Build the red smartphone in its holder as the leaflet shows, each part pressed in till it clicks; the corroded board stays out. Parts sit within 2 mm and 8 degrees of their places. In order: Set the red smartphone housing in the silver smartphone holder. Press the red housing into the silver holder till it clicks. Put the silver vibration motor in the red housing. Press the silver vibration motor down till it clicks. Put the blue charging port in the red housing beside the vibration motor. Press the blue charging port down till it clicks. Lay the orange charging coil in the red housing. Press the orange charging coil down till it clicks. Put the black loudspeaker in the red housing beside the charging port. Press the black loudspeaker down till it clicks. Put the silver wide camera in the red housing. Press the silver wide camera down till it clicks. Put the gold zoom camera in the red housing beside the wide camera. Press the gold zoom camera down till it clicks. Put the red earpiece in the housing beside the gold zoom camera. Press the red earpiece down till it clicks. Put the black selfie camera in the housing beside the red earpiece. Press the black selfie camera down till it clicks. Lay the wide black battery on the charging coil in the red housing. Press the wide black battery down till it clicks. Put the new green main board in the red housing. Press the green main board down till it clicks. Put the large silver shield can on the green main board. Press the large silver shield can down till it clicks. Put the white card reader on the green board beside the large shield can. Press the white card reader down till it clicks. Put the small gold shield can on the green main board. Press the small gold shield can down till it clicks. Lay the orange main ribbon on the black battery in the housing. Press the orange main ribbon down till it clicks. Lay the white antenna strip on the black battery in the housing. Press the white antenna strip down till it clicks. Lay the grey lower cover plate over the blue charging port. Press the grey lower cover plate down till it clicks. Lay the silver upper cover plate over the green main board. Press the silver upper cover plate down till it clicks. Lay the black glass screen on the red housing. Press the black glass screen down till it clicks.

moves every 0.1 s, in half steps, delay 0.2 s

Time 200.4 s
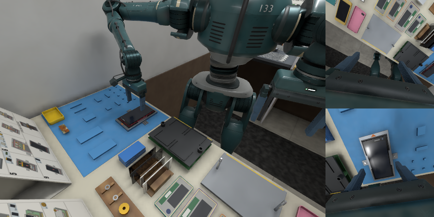C538 R470611399500600500428500570091e444527464 L570568319500600500408500540110e644527315

R500466500
R500484500
hold
hold
hold
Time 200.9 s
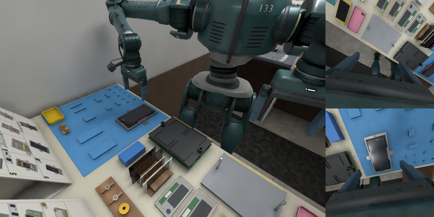C538 R470598399500600500428500570110e446525468 L570568319500600500408500540110e644527315

hold
hold
hold
hold
hold
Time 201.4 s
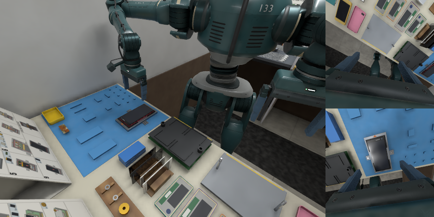C538 R470598399500600500428500570110e446525468 L570568319500600500408500540110e644527315

hold
hold
hold
hold
hold
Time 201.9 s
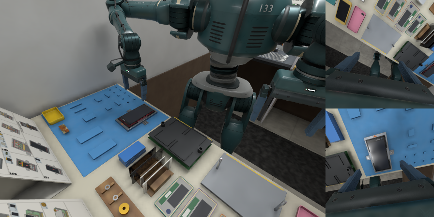C538 R470598399500600500428500570110e446525468 L570568319500600500408500540110e644527315

done
